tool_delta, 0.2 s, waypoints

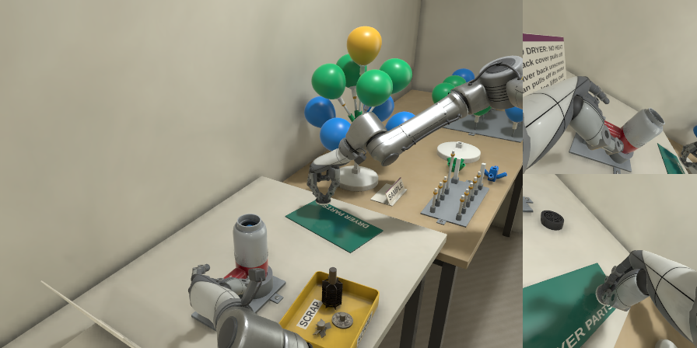R 151 673 1139, 0 100 0, -95 0 32, 3, tips 17 40 134, 25 58 135, 7 61 135, -11 43 65. L -87 583 705, 27 34 90, 96 0 -29, 55, tips 11 -2 134, 16 -100 135, 6 -47 80, -11 -44 71. Base. Camera 735, -2 46 89, 100 4 0

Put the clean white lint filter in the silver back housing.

R579515450500500490497t500507498i500498499m500496498r500501497 L499500499500499500501t500500500i500500500m500500499r500500499 B500500500
